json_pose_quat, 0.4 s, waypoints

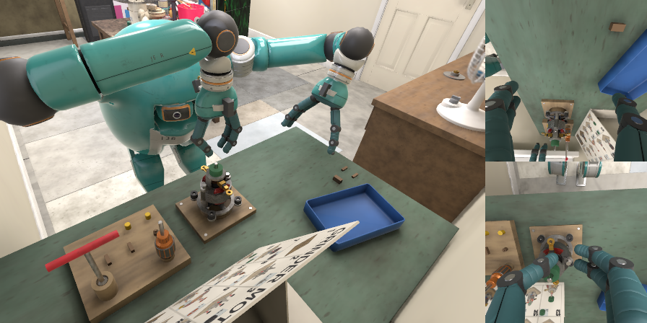R 434 -32 158, 0 0 -100, -11 99 0, 22, tips 0 -20 145, 12 20 147, -12 18 146. L 469 222 132, 6 -42 -90, 99 11 1, 126, tips 0 75 145, 12 -74 147, -12 -74 147. Base. Camera 854 -263 526, -62 45 -65, 54 84 7
{"right": {"position": [0.434, -0.032, 0.158], "rotation": [0.002, 0.057, -0.998, -0.002], "gripper": 0.022, "thumb": [0.000, -0.020, 0.145], "index": [0.012, 0.020, 0.147], "middle": [-0.012, 0.018, 0.146]}, "left": {"position": [0.469, 0.222, 0.132], "rotation": [0.165, 0.650, 0.728, -0.142], "gripper": 0.126, "thumb": [0.000, 0.075, 0.145], "index": [0.012, -0.074, 0.147], "middle": [-0.012, -0.074, 0.147]}, "base": [0.000, 0.000, 0.000]}

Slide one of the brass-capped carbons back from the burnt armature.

{"right": {"position": [0.436, -0.035, 0.132], "rotation": [0.001, 0.054, -0.999, -0.003], "gripper": 0.036, "thumb": [0.000, -0.027, 0.145], "index": [0.012, 0.027, 0.147], "middle": [-0.012, 0.026, 0.146]}, "left": {"position": [0.468, 0.222, 0.133], "rotation": [0.165, 0.653, 0.725, -0.142]}}
